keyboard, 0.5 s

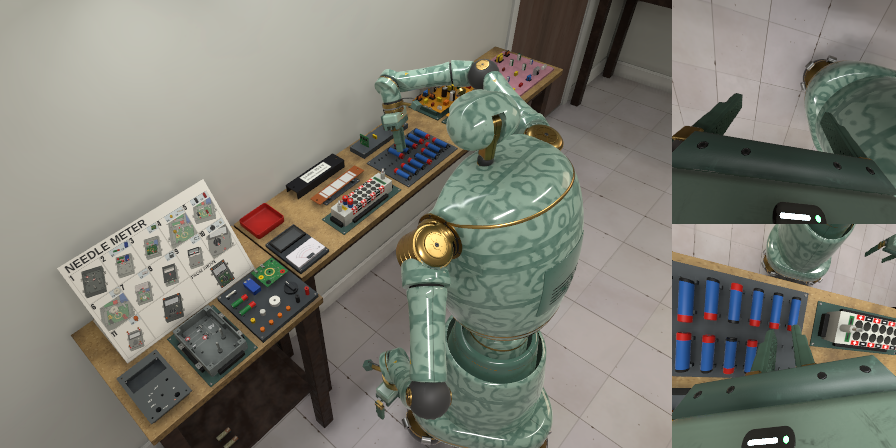R 140 1092 1409, 17 91 -39, -37 -31 -88, 22. L 69 1486 714, 0 100 0, 70 0 71, 110. Base. Camera 1983, -5 71 70, 100 7 0

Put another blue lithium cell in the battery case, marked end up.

R> d47 f34 w47 i7 e18 l18
